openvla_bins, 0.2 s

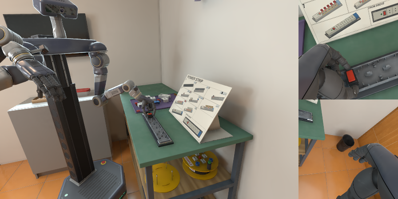R -368 -14 545, 7 94 33, 93 6 -35, 96, tips 15 -12 123, 21 106 124, 4 106 125, -13 107 122, -28 104 102. L 5 97 973, 15 99 -7, -96 13 -27, 23, tips 15 -20 124, 15 -73 126, 6 -43 70, -10 -40 62, -22 -39 55. Base. Camera 454, -6 -94 -33

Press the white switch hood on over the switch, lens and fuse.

128 128 128 128 128 128 255 128 128 128 128 128 128 128 128 128 128 128 128 128 128 128 127 119 131 129 126 128 61 128 128 128 128 128 128 128 128 129 128 128 129 128 128 129 128 128 128
